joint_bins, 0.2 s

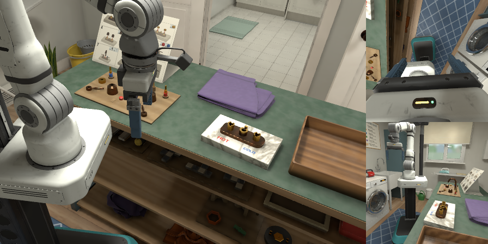R joints 18 -14 127 0 68 -18, 340 -89 344, 0 0 -100, 0 -100 0, 110. Torso joints 579. Base. Camera 461 -623 753, -5 79 -61, 99 10 6

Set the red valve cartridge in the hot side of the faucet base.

113 124 135 128 125 134 255 128 130 128 128
